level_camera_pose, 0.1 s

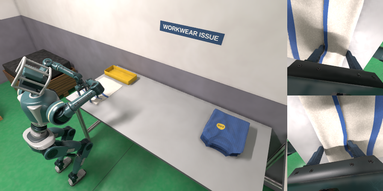R -492 1104 1214, 0 100 -2, 59 2 81, 79. L -620 1105 1294, 1 100 0, -58 0 -82, 72. Base. Camera 1923, 0 66 75, 100 0 0
R377776554500600498559502581079 L345776574501600500442500418072 B500500500

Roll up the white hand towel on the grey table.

R377776553500600498559502581076 L345776573501600500442500418070
